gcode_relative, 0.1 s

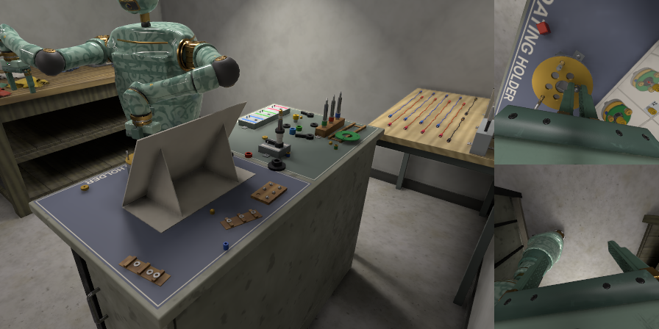R 320 -477 224, 0 0 -100, 0 -100 0, 110. L 396 219 81, 0 0 -100, -8 100 0, 10. Base. Camera 1187 952 578, -81 -36 -46, -41 91 0

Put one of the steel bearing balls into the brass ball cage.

T2 G91 G1 X-0.9 Y0.4 Z-0.3 A0.0 B0.0 C0.0 S20.3
